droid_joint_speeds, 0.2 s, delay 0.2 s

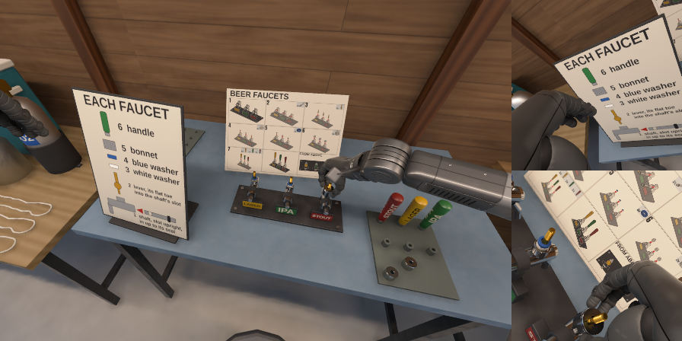R joints 62 71 -73 119 51 -58 48, 441 -290 127, -1 0 -100, 99 14 -1, 26, tips 14 27 125, 23 69 125, 6 67 126, -10 40 65, -21 39 59. L joints 88 61 -36 127 86 -115 57, 341 270 423, 0 0 -100, -100 0 0, 96, tips 15 12 123, 21 -106 124, 4 -106 125, -13 -107 122, -28 -104 102. Torso joints 385. Base. Head -9 45. Camera 71 -12 619, 69 -11 -71, -16 -99 0

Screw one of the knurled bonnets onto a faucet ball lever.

[0.00, 0.00, 0.00, 0.00, 0.00, 0.00, 0.00, 0.96, 0.018, 0.113, -0.073, -0.006, -0.063, -0.023, -0.005, -0.056, -0.027, 0.002, 0.000, -0.006, 0.002, 0.000, -0.008, 0.00, 0.00, 0.00, 0.00, 0.00, 0.00, 0.00, 0.00, 0.000, 0.000, 0.000, 0.000, 0.000, 0.000, 0.000, 0.000, 0.000, 0.000, 0.000, 0.000, 0.000, 0.000, 0.000, 0.000, -0.001, 0.000, 0.00, 0.00, 0.00]
